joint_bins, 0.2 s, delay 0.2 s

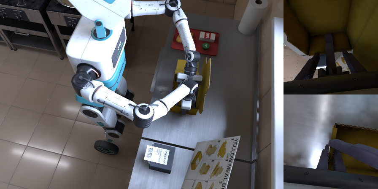R joints 89 19 -104 78 -90 78 -125, 517 -97 872, 1 -5 -100, -8 100 -5, 12. L joints 90 22 -107 83 -52 33 -48, 517 -87 942, 6 -74 -67, 100 9 0, 76. Torso joints 384. Base. Camera 474 -759 2185, -14 47 -87, 97 25 -2

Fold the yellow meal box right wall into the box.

129 129 128 132 127 128 132 20 145 139 129 143 129 137 138 117 128 128 128 128
